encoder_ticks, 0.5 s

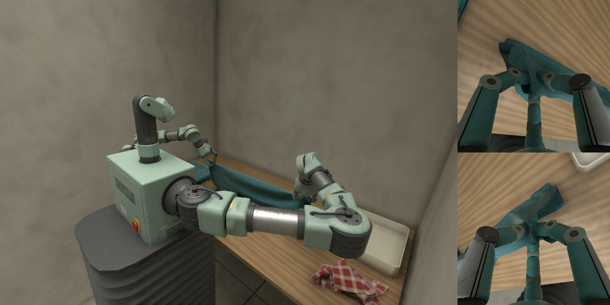R joints 96 67 -86 115 -123 83 -1, 531 -314 1034, 48 18 -86, -76 -40 -51, 3, tips 0 -11 144, 8 3 143, -8 4 143. L joints 81 62 -71 120 -134 91 3, 528 270 1008, 48 -18 -86, 76 -41 51, 4, tips 0 12 144, 8 -5 142, -8 -4 143. Torso joints 355. Base. Camera -254 -624 1531, 67 65 -36, 70 -71 2
3144,2814,1065,3360,652,2993,2040,3,0,-11,144,8,3,143,-8,4,143,2965,2750,1240,3409,520,3087,2087,4,0,12,144,8,-5,142,-8,-4,143,355,0,0,2048

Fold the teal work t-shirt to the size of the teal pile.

3097,2893,1071,3477,634,2950,2107,17,0,9,131,-17,-10,123,18,-10,123,2911,2820,1259,3526,515,3050,2157,14,0,-8,131,-16,9,124,17,9,123,355,0,0,2048
